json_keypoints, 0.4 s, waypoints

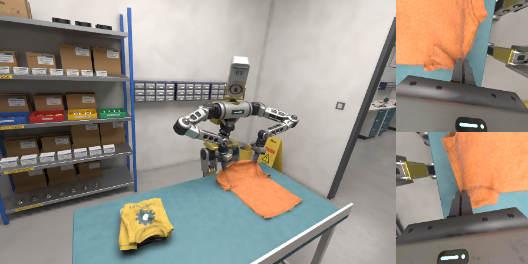R 256 -181 890, 2 18 -98, 98 17 5, 2. L 257 105 891, 1 -19 -98, -98 18 -5, 2. Base. Camera 1144 -948 1555, -80 49 -34, 49 87 8
{"right": {"points": [253.7, -202.4, 1008.4, 244.7, -182.7, 889.8, 266.6, -178.8, 890.9]}, "left": {"points": [255.1, 127.8, 1008.7, 245.5, 107.4, 890.3, 267.6, 103.4, 891.3]}, "base": [0.0, 0.0, 0.000]}

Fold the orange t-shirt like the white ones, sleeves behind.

{"right": {"points": [222.9, -204.7, 978.5, 221.1, -183.7, 860.0, 240.5, -179.4, 862.1]}, "left": {"points": [224.6, 129.2, 979.1, 222.3, 107.8, 860.6, 241.7, 103.3, 862.7]}, "base": [-0.2, 0.0, 0.000]}
